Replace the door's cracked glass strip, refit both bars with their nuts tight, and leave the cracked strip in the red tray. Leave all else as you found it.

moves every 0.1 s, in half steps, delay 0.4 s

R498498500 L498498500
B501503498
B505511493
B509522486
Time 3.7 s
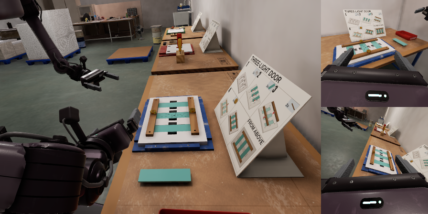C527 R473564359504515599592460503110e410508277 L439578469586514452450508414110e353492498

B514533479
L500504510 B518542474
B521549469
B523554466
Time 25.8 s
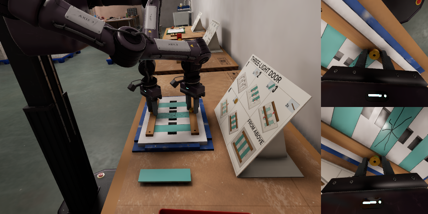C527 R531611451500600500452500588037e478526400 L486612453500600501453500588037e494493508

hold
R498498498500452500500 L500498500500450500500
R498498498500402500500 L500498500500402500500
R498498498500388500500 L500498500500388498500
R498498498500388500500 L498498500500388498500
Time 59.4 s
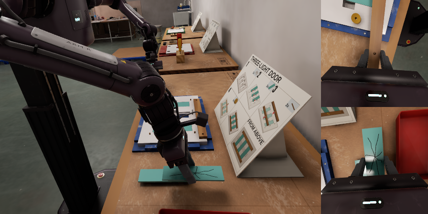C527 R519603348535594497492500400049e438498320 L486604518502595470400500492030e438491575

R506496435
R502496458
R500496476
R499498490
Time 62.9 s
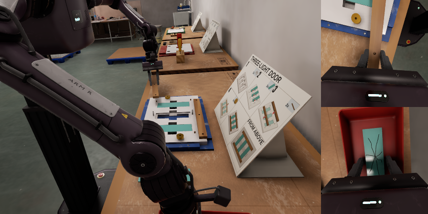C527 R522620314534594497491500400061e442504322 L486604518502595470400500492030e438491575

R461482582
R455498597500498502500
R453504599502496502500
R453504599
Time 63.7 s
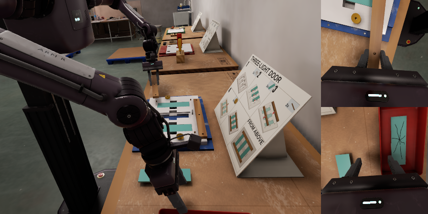C527 R511607339533594498493501400070e431496318 L486604518502595470400500492030e438491575

R471506557
R483510536
R491516513
R496510502
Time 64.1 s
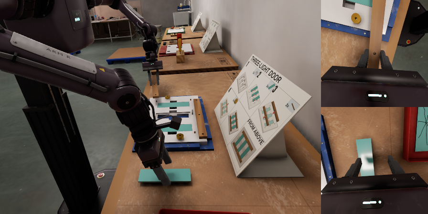C527 R502608359531595499494500400070e432498318 L486604518502595470400500492030e438491575

hold
hold
hold
hold
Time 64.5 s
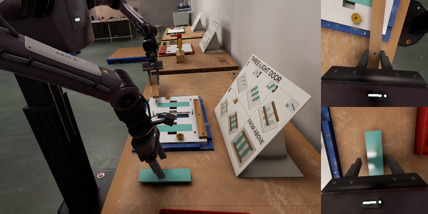C527 R499611365531595499495500400070e435499319 L486604518502595470400500492030e438491575

hold
R500500498 L498498500
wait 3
R498510500
R500520498
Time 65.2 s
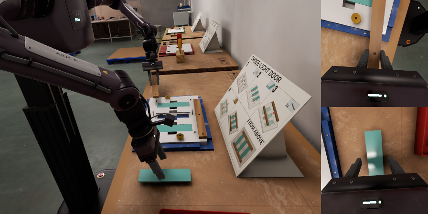C527 R499611365531595499495500400070e436500319 L486604518502595470400500492030e438491575

R500530498500498498500
R500534500
R500526500
R498516500
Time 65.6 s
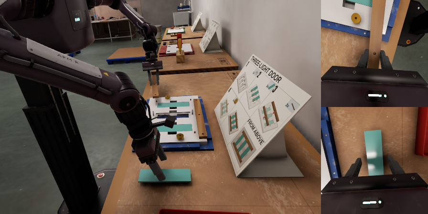C527 R499612365531595499495500400070e436500319 L486604518502595470400500492030e438491575

R498508500
hold
R498498500
R498498500500500500468
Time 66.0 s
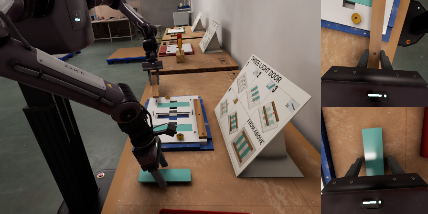C527 R499619365532595499496500400070e438503321 L486604518502595470400500492030e438491575

hold
hold
hold
hold
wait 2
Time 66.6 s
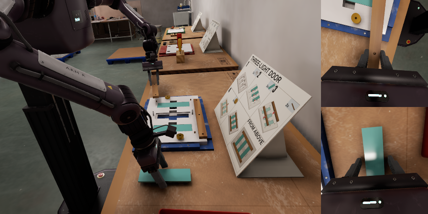C527 R499619365532595499496500400069e439504321 L486604518502595470400500492030e438491575

hold
R498484500
R498468500
R498452500
R499442506
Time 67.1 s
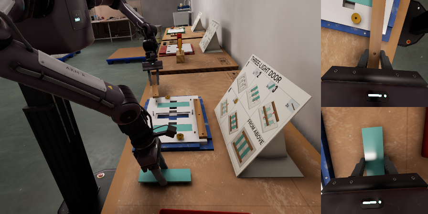C527 R499619365532595499496500400049e439504321 L486604518502595470400500492030e438491575

R501448530
R505462556502500500500
R507482582502500502500e556516523
R511494597504500502500e572526536
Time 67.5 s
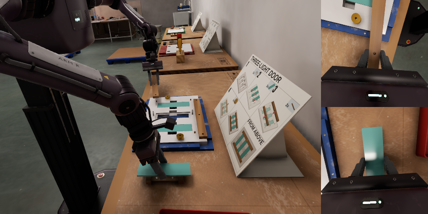C527 R499612365532595499496500400049e436501320 L486604518502595470400500492030e438491575

R512498605e576532543
R508500606504500502500
R507498604
R507498604504502500500
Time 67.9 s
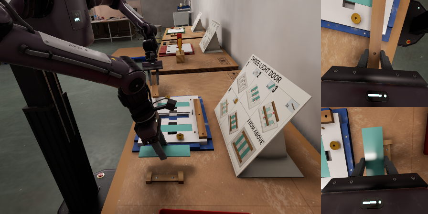C527 R501605379531595500496502400049e441501321 L486604518502595470400500492030e438491575

R509498604504502500500
R507500604504500502500
R507498604504500502500e556526581
R507498604504500500500e552520586
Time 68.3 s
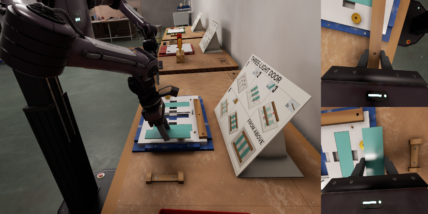C527 R503605403530595503495504400049e457508332 L486604519502595470400500492030e438491575

R509496604504500500500
R509498600504500502500
R506500590504500502500
R505504574504500500500
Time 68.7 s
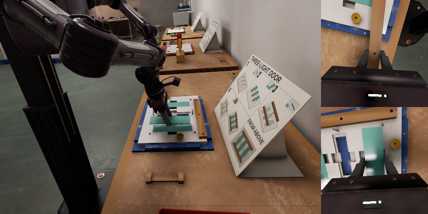C527 R506605426530595505495507400049e470516349 L486604519502595470400500492030e438491575

R504518548
R500532522
R499532506
R498520500
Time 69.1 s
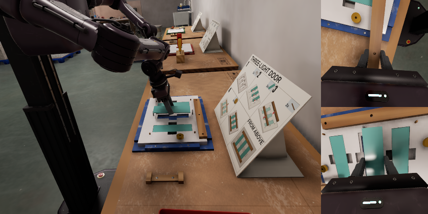C527 R508606448529595508494510401049e478520368 L486604519502595470400500492030e438491575

R498508498
hold
hold
hold
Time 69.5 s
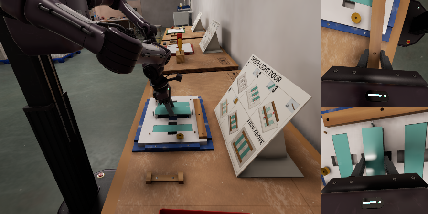C527 R509612453529595508494510401049e478523375 L486604519502595470400500492030e438491575

hold
hold
hold
R498498496
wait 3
R496502500
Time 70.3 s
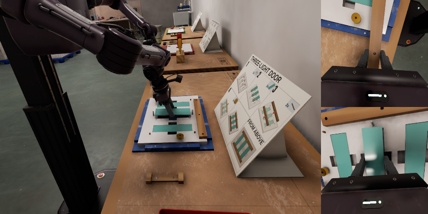C527 R509613453529595508494511401049e478524375 L486604519502595470400500492030e438491575

R494508501
R494510501
R496510498
R500506498
R504500498
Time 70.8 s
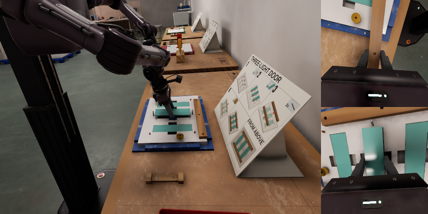C527 R509613453529595508494511401049e478524375 L486604519502595470400500492030e438491575

R504498498
R502498498
R500500498502500496500
R500502498501500494500
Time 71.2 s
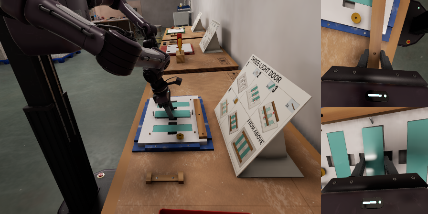C527 R508616453529595508495510401049e478525375 L486604519502595470400500492030e438491575

R498500496500500496500
R497500494
R497500492
R495500492498500500500
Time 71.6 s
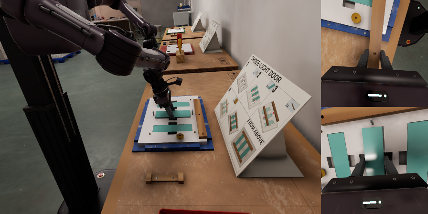C527 R509616453531595509495511401049e478525375 L486604519502595470400500492030e438491575

R495500494494500501500
R498502496488500501500
R498504496486500499500
R498504496488500499500
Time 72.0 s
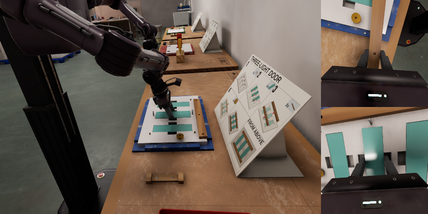C527 R509616452532594509495511401049e477525374 L486604519502595470400500492030e438491575

R498502498492500501500
R498500500
hold
hold
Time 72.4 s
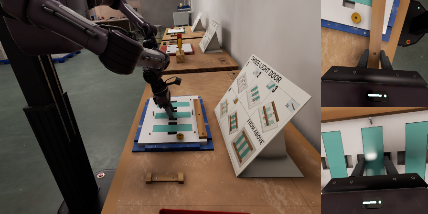C527 R509617452532595501495502400049e478525379 L486604519502595470400500492030e438491575

hold
R498500498500500500510
hold
hold
